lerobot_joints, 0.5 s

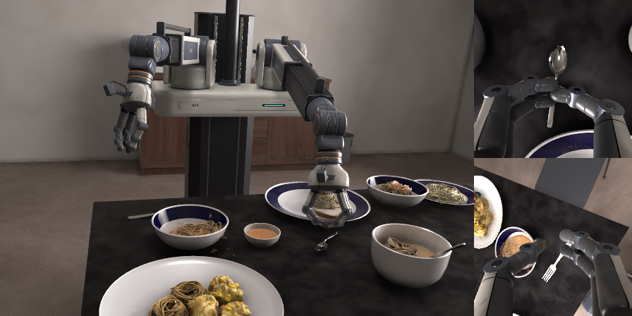R joints 22 93 71 -1 -66 133, 610 -399 191, 42 -19 -89, -84 -45 -30, 19, tips 0 -19 145, 12 17 147, -12 17 146. L joints -9 80 262 2 -57 57, 808 37 38, 38 -10 -92, -63 -76 -18, 0, tips 0 6 128, 12 -3 130, -12 -4 130. Torso joints 634. Camera 1662 -424 483, -92 26 -29, 25 97 5
{"right_j1.pos": 21.8, "right_j2.pos": 93.4, "right_j3.pos": 71.2, "right_j4.pos": -1.2, "right_j5.pos": -65.7, "right_j6.pos": 133.4, "right_grip.pos": 15, "right_thumb_x.pos": 0.0, "right_thumb_y.pos": -18.5, "right_thumb_z.pos": 145.1, "right_index_x.pos": 11.5, "right_index_y.pos": 17.0, "right_index_z.pos": 146.6, "right_middle_x.pos": -11.5, "right_middle_y.pos": 17.1, "right_middle_z.pos": 146.4, "left_j1.pos": -9.3, "left_j2.pos": 80.3, "left_j3.pos": 262.1, "left_j4.pos": 2.2, "left_j5.pos": -57.2, "left_j6.pos": 56.9, "left_grip.pos": 0, "left_thumb_x.pos": 0.0, "left_thumb_y.pos": 5.7, "left_thumb_z.pos": 128.1, "left_index_x.pos": 11.5, "left_index_y.pos": -3.3, "left_index_z.pos": 129.8, "left_middle_x.pos": -11.5, "left_middle_y.pos": -3.7, "left_middle_z.pos": 129.6, "t1.pos": 634.1}

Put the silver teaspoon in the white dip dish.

{"right_j1.pos": 21.8, "right_j2.pos": 98.4, "right_j3.pos": 75.5, "right_j4.pos": -1.1, "right_j5.pos": -70.7, "right_j6.pos": 133.3, "right_grip.pos": 15, "right_thumb_x.pos": 0.0, "right_thumb_y.pos": -18.7, "right_thumb_z.pos": 145.1, "right_index_x.pos": 11.5, "right_index_y.pos": 17.3, "right_index_z.pos": 146.6, "right_middle_x.pos": -11.5, "right_middle_y.pos": 16.5, "right_middle_z.pos": 145.6, "left_j1.pos": -9.3, "left_j2.pos": 84.0, "left_j3.pos": 255.8, "left_j4.pos": 2.1, "left_j5.pos": -60.8, "left_j6.pos": 57.1, "left_grip.pos": 0, "left_thumb_x.pos": 0.0, "left_thumb_y.pos": 5.3, "left_thumb_z.pos": 128.2, "left_index_x.pos": 11.5, "left_index_y.pos": -2.5, "left_index_z.pos": 129.8, "left_middle_x.pos": -11.5, "left_middle_y.pos": -3.2, "left_middle_z.pos": 129.8, "t1.pos": 591.8}
